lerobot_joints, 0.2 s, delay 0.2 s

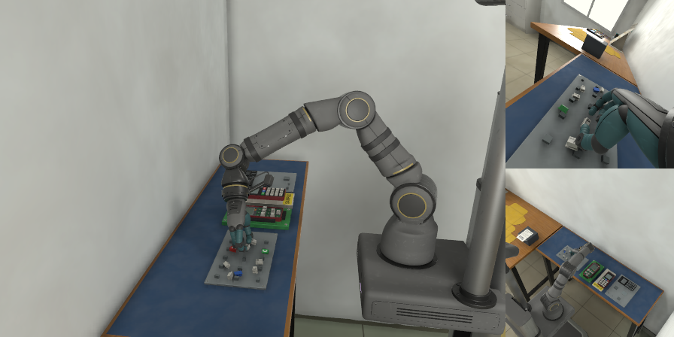R joints 14 31 27 91 29 67 -81, 448 163 14, -28 3 -96, 11 99 0, 11, tips 14 23 91, 15 56 92, 6 37 62. Torso joints 399. Base. Camera 277 1026 538, 17 -92 -35, -98 -18 0
{"j1.pos": 14.2, "j2.pos": 31.2, "j3.pos": 26.9, "j4.pos": 90.6, "j5.pos": 28.8, "j6.pos": 67.0, "j7.pos": -81.3, "grip.pos": 13, "thumb_x.pos": 14.4, "thumb_y.pos": 23.1, "thumb_z.pos": 90.6, "index_x.pos": 14.8, "index_y.pos": 56.1, "index_z.pos": 91.9, "middle_x.pos": 5.6, "middle_y.pos": 36.8, "middle_z.pos": 62.3, "t1.pos": 399.4, "forward.pos": 0.0, "left.pos": 0.0, "turn_left.pos": 0.0}

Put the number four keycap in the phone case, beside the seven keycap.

{"j1.pos": 14.2, "j2.pos": 31.2, "j3.pos": 26.9, "j4.pos": 90.6, "j5.pos": 28.8, "j6.pos": 67.1, "j7.pos": -81.3, "grip.pos": 3, "thumb_x.pos": 14.4, "thumb_y.pos": 28.1, "thumb_z.pos": 90.6, "index_x.pos": 14.8, "index_y.pos": 48.8, "index_z.pos": 91.9, "middle_x.pos": 5.7, "middle_y.pos": 36.9, "middle_z.pos": 62.1, "t1.pos": 399.4, "forward.pos": 0.0, "left.pos": 0.0, "turn_left.pos": 0.0}
